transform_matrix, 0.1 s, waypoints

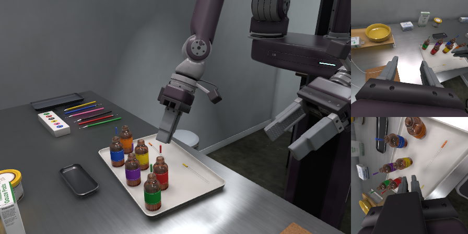R 591 -89 929, 49 4 -87, -76 -46 -45, 13. L 555 198 1026, 75 -32 -59, -41 -91 -3, 60. Camera 961 411 1252, -58 -71 -40, -77 63 -1
right matrix: 0.421 -0.763 0.489 0.591 -0.886 -0.462 0.042 -0.089 0.194 -0.451 -0.871 0.929; gripper: 0.013
left matrix: 0.526 -0.409 0.745 0.555 -0.260 -0.912 -0.317 0.198 0.810 -0.027 -0.586 1.026; gripper: 0.060

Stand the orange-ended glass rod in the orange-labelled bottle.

right matrix: 0.391 -0.804 0.449 0.590 -0.913 -0.400 0.079 -0.095 0.116 -0.441 -0.890 0.926
left matrix: 0.527 -0.408 0.746 0.555 -0.260 -0.912 -0.316 0.199 0.809 -0.027 -0.587 1.026
